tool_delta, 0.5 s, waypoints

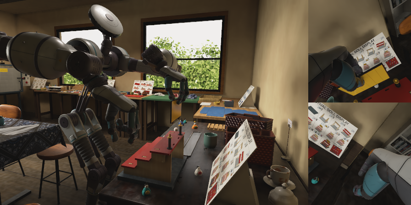R -97 205 611, 0 100 0, 94 0 -34, 19, tips 21 31 153, 22 86 155, 9 54 92. L 108 131 929, 7 100 -3, -93 8 35, 1, tips 21 -46 153, 30 -66 155, 6 -68 154. Base. Camera 496, 0 15 99, 100 -1 0

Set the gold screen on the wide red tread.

R500500500500500500499t500500500i500499500m500500500 L496456512500500500499t501492497i499505498m500501499 B500500500
